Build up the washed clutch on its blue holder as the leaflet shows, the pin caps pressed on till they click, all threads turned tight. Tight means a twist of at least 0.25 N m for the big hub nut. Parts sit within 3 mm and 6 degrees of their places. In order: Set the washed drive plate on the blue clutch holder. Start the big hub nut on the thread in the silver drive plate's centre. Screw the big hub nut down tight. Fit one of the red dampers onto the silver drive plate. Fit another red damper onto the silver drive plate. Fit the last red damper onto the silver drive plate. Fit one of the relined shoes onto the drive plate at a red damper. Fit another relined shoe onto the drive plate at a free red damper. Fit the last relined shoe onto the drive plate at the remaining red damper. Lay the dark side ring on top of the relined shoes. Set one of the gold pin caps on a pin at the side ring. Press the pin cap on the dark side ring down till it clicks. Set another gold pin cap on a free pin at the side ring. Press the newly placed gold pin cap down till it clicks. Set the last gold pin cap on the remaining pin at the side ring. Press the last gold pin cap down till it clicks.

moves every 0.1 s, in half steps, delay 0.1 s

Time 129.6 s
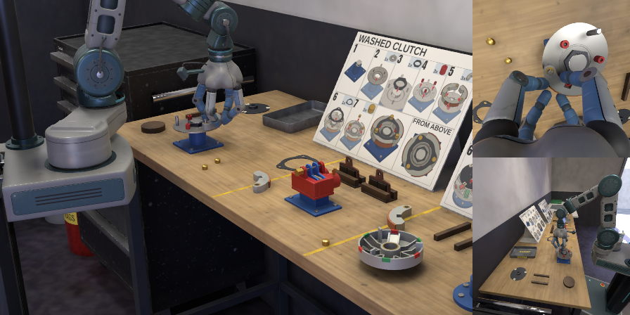C520 R479643704494600507542496591026t500482654i534500658m500527656r488500651e427536683

R500500500t500503499
Rt500498500i483500494m500490496r495500502
Rt500490502i493500497m500501499r485500505
Rt500484503i500500499m500508501r478500506
Rt500484503i501500499m500509501r481500505
Rt500490502m500509501
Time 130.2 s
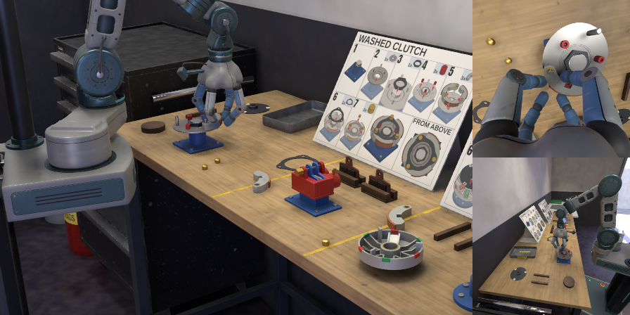C520 R479643704494600507542496591037t500473655i536500658m500529656r476500655e427536683

R500496500t500497501
R500474500i499500500m500501501
R502448497502500497500t500494500i506500500m500506500r492500500
R504428481513500478500
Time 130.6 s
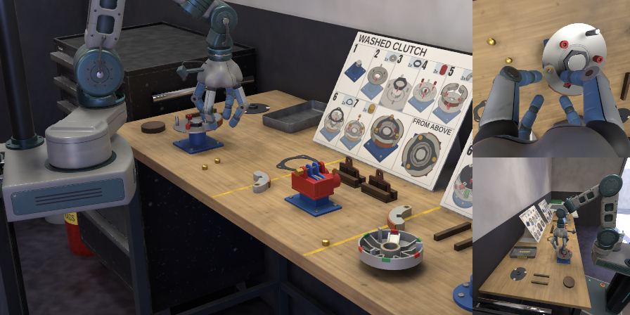C520 R479640704495600507542496591054t500464657i536500657m500537658r464500657e423535681

R509420461525500457500r494500500
R516436433528500440500
R528460412524498435500e401510534
R541478399509498445500e465504544
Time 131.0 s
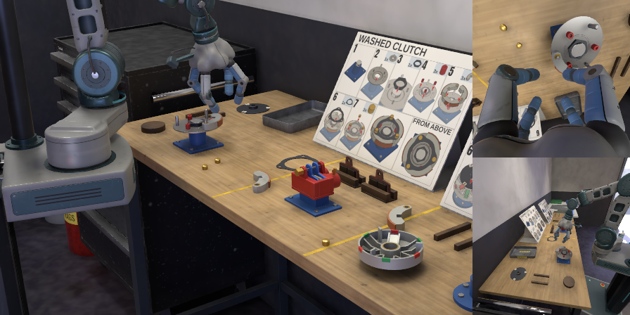C520 R482626696522595522537471588066t500458657i542500657m500542657r458500657e403535679

R544486389493500461500e513494517
R548496380482502475500e536490491
R549502378479504485500e547494479
R549510381475504495500e560496473
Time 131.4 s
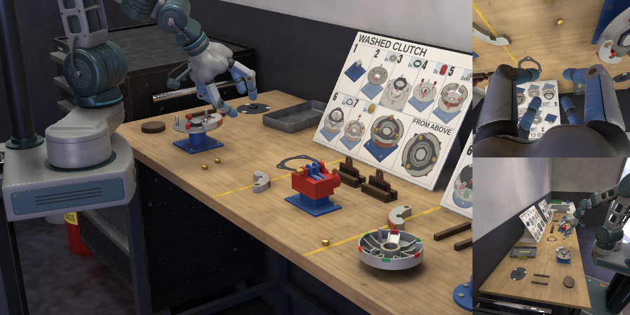C520 R492623674550584522525462589066t500458657i542500657m500543657r458500657e402534683

R550518383474502505500
R549530389475498531500
R545544399478498557500
R541566422484498567500
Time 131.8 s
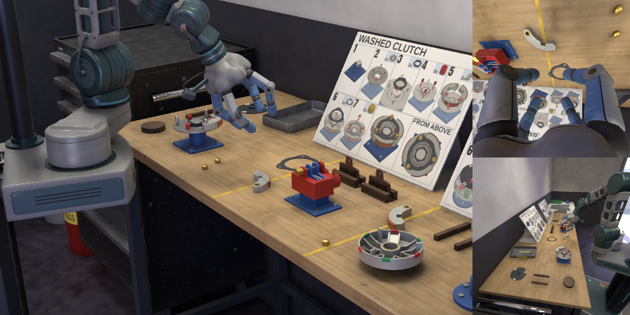C520 R501626649544589507526480594066t500457657i542500657m500543657r458500657e418534675

R531584447490498564500
R517580471497498545500
R507564488498500522500
R499536497
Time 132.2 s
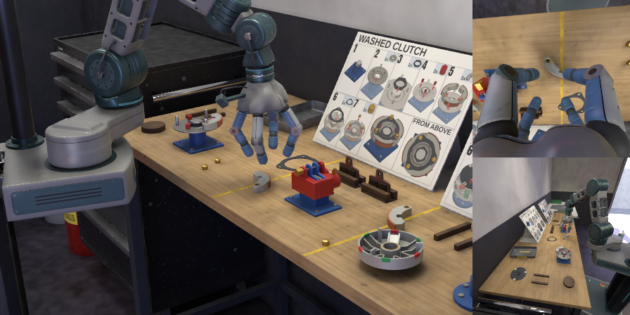C520 R507642636503600501528498596066t500457657i542500657m500543657r458500657e448541662

R499512502
hold
hold
R501516498
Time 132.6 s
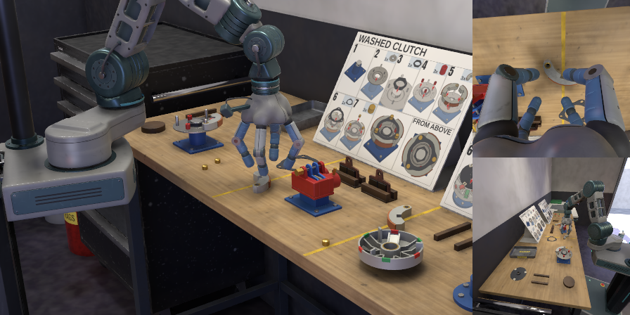C520 R507647636500600500529500596066t500457657i542500657m500543657r458500657e452542661

R501532498499500502500
R501538498
R500534500500500500500
R500528500
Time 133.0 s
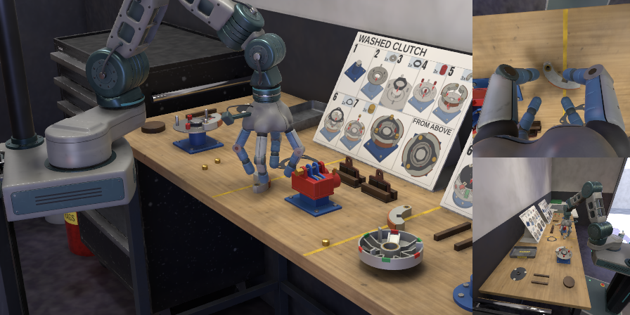C520 R507652636500600500529500596066t500457657i542500657m500543657r458500657e455544660

R500524500
hold
hold
R500500500
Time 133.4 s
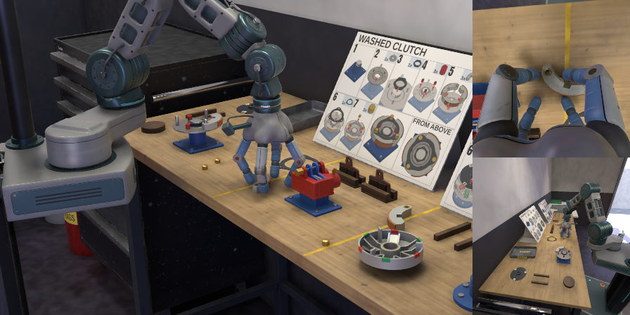C520 R507657636500600500529500596066t500457657i542500657m500543657r458500657e457545659

Rt500512500i488500500m500488500r512500500
hold
Rt500512500i488500500m500488500r512500500
Rt500505500i495500500m500495500r505500500
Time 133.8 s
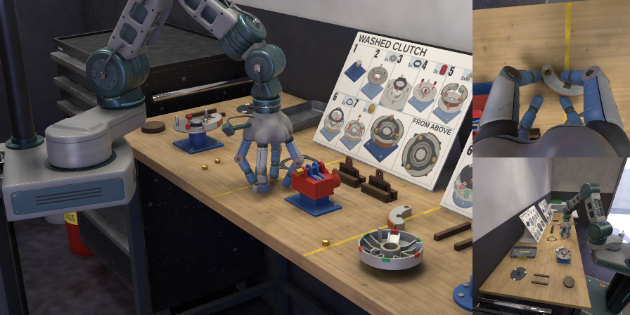C520 R507657636500600500529500596047t500467658i534500658m500533657r467500658e457546659

Rt500503498i494500497m500495497r505500497
Rt500507496i486500494m500488494r510500495
Rt500510495i482500492m500484492r514500493
Rt500509496m500485494r511500495
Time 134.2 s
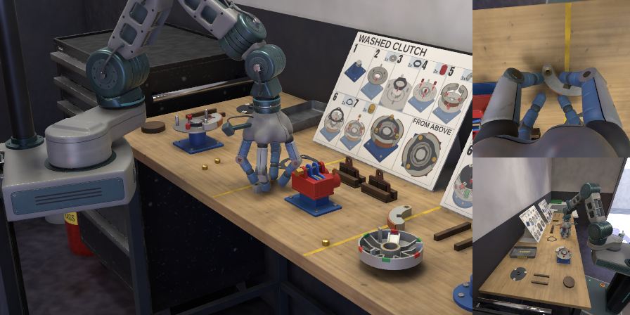C520 R507657636500600500529500596042t500470657i533500657m500531657r473500655e457546659

R500496500r506500498
R500494500r501500500
R500486500
R500476500
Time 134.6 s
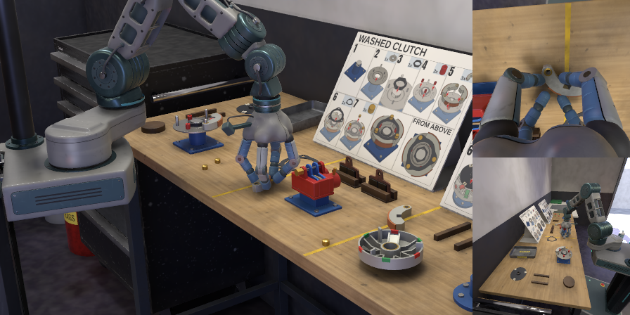C520 R507657636500600500529500596039t500472655i532500657m500530656r483500651e457545659

R500468500
R498468499
R498476499
R500488500
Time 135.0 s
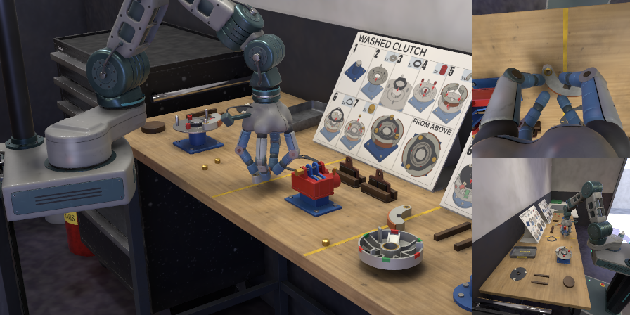C520 R507651636500600500529500596039t500472655i532500657m500530656r483500651e454543660

hold
hold
hold
R499470502500498500500
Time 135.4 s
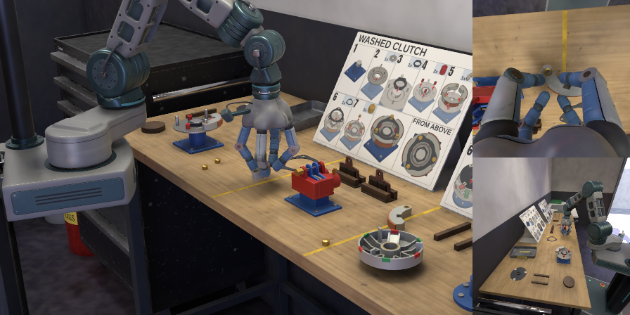C520 R507649636500600500529500596039t500472655i532500657m500530656r483500651e453543661

R495438509500492500500
R483412532500478500500
R472408555499462502500
R461422582499446502500
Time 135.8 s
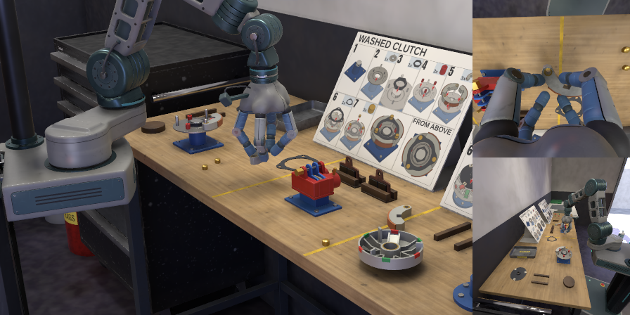C520 R506638639500600500522500598039t500472655i532500657m500530656r483500651e447539664

R451444599499438502500
R445464609499436502500
R443476613499434502500
R446484612498434503500
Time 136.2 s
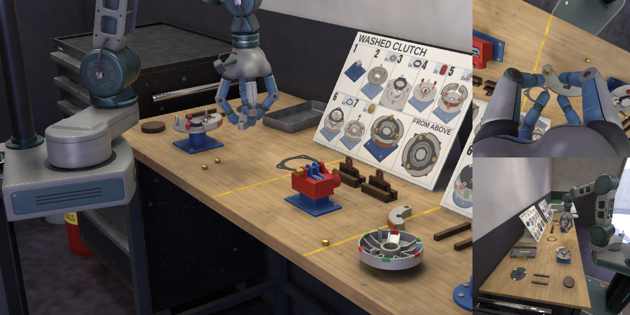C520 R495625661500600498474502597039t500472655i532500657m500530656r483500651e426535676

R446488612500436504500
R445492614500438504500
R445496614501438503500
R443498613501436503500e459502518
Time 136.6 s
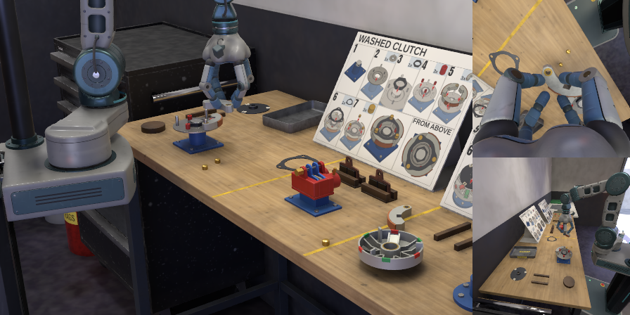C520 R484623682500600497437502578039t500472655i532500657m500530656r483500651e417534679

R443502613501436503500
R442506614498434503500
R446510612498434503500
R448522609500432504500
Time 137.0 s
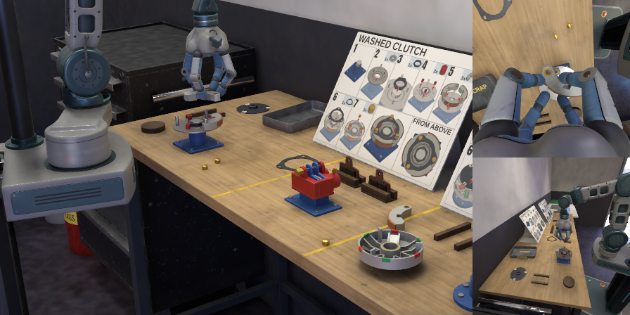C520 R472623706500600495408501540039t500472655i532500657m500530656r483500651e410535683

R451534599502434504500
R468546567501454503500
R486550531502478501500
R498534508
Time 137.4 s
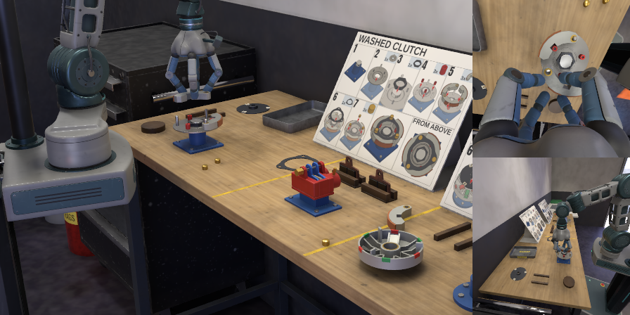C520 R462630726499600494400499497039t500472655i532500657m500530656r483500651e411536689

R500512500
hold
R501500498
hold
